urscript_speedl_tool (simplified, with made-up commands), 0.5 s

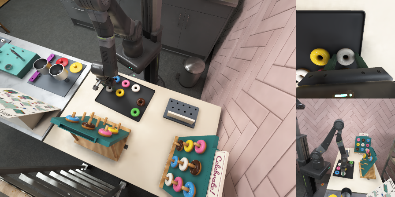R -272 866 473, 0 100 0, -93 0 37, 56. Base. Camera 888, -1 91 41, 100 1 0

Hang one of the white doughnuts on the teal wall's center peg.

speedl(in_tool([0.058, -0.043, -0.138, 0.12, 0.41, -0.01]), a=5)
rq_move(132)
set_base([0.000, 0.000, 0.000])
